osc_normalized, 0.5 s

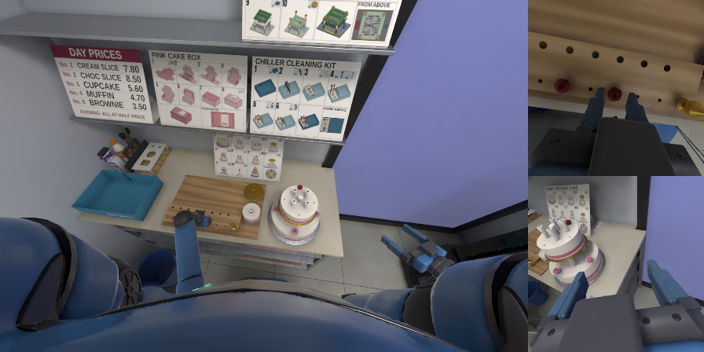R 331 -464 292, 81 42 -40, 46 -89 0, 94. L 412 322 77, 34 -3 -94, -9 -100 0, 35. Base. Camera 102 4 940, 58 4 -82, 7 -100 0

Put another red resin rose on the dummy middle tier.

[0.000, 0.000, 0.000, 0.000, 0.000, 0.000, -1.00, 0.000, -0.002, -0.180, 0.000, 0.000, 0.000, 0.25, 0.000, 0.000, 0.000]
